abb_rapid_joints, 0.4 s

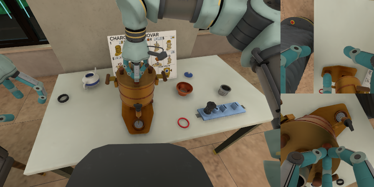R joints 108 12 -91 90 -110 112 99, 474 8 260, 1 1 -100, -54 84 0, 4, tips 0 -10 146, 9 5 145, -9 5 145. L joints 123 66 -88 129 -109 134 63, 313 309 309, 0 0 -100, 70 72 0, 68, tips 0 42 146, 36 -21 146, -36 -21 147. Torso joints 258. Base. Camera 100 0 572, 68 -1 -74, -2 -100 0
T_ROB_R: MoveAbsJ [107.8,11.7,-90.9,89.7,-109.8,112.5,98.6], vmax, fine, tool0;
T_ROB_R: g_MoveTo 3.8;
T_ROB_R: Set_thumb [0.0,-9.7,145.6];
T_ROB_R: Set_index [8.7,4.9,144.7];
T_ROB_R: Set_middle [-8.9,4.7,145.2];
T_ROB_L: MoveAbsJ [122.6,66.5,-88.2,129.1,-108.9,133.8,63.2], vmax, fine, tool0;
T_ROB_L: g_MoveTo 67.6;
T_ROB_L: Set_thumb [0.0,41.6,146.0];
T_ROB_L: Set_index [36.3,-21.1,146.2];
T_ROB_L: Set_middle [-36.2,-20.8,146.5];
Set_torso [257.5];
Set_base [0.0,0.0,0.0];

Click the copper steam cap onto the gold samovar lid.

T_ROB_R: MoveAbsJ [110.4,12.1,-90.6,89.2,-108.1,114.7,96.9], vmax, fine, tool0;
T_ROB_R: g_MoveTo 0.0;
T_ROB_R: Set_thumb [0.0,-5.1,144.1];
T_ROB_R: Set_index [3.6,2.4,143.1];
T_ROB_R: Set_middle [-2.8,1.2,142.7];
T_ROB_L: MoveAbsJ [122.9,66.6,-87.9,129.4,-108.6,134.0,63.4], vmax, fine, tool0;
T_ROB_L: g_MoveTo 68.2;
T_ROB_L: Set_thumb [0.0,41.4,146.0];
T_ROB_L: Set_index [36.7,-21.2,146.3];
T_ROB_L: Set_middle [-36.8,-20.9,146.6];
Set_base [0.2,0.2,0.0];
